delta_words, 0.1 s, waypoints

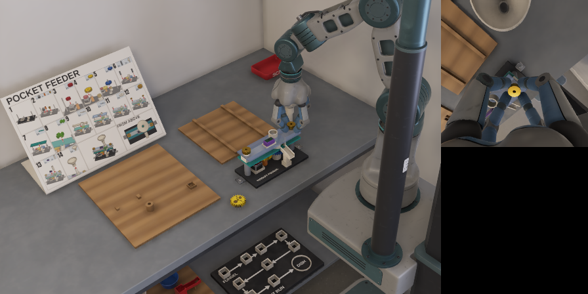R 129 1044 1400, 0 100 0, 57 0 -82, 26, tips 0 -22 157, 22 0 157, 0 23 157, -22 0 158. Base. Camera 1148, -5 62 78, 100 8 0

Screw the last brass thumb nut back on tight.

R left 1 ccw 6 close 4t500501500i498500500m500497501r501500500
